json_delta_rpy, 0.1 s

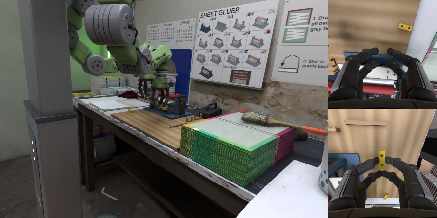R 377 2 950, -1 -1 -100, -100 -6 1, 9, tips 18 -12 146, 18 12 146, -18 4 143, -18 -7 144. L 419 172 970, 1 -7 -100, -3 100 -7, 17, tips 18 17 146, 18 -16 146, -18 -16 146, -18 16 146. Base. Camera -251 -766 1185, 63 74 -25, 77 -64 5

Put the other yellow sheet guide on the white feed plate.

{"right": {"position": {"x": 10.9, "y": 7.4, "z": 7.3}, "rotation": {"roll": -0.2, "pitch": 0.1, "yaw": 10.0}, "grip": 0.00}, "left": {"position": {"x": -8.1, "y": 6.7, "z": -7.1}, "rotation": {"roll": 0.6, "pitch": -0.2, "yaw": -11.6}, "grip": 0.18}}
